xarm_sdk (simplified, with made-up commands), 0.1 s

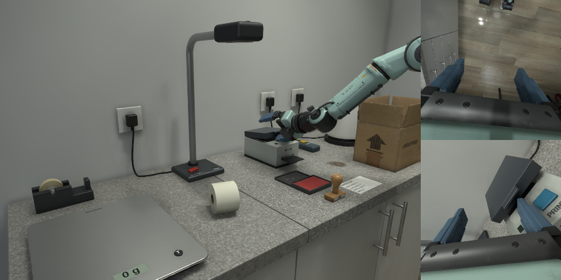R 156 -743 139, 1 -95 -31, -62 24 -75, 94. L 297 -5 303, 0 0 -100, 0 100 0, 94. Camera 936 14 403, -53 -80 -28, -83 56 -1
right.set_servo_cartesian([156.1, -742.6, 139.1, -112.6, -36.0, -165.8])
right.set_gripper_position(846)
left.set_servo_cartesian([297.3, -4.5, 302.8, -179.9, 0.0, -179.9])
left.set_gripper_position(850)

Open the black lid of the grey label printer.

right.set_servo_cartesian([155.2, -743.0, 140.1, -112.2, -34.5, -166.5])
right.set_gripper_position(850)
left.set_servo_cartesian([297.2, -4.8, 302.8, -179.9, 0.0, -179.9])
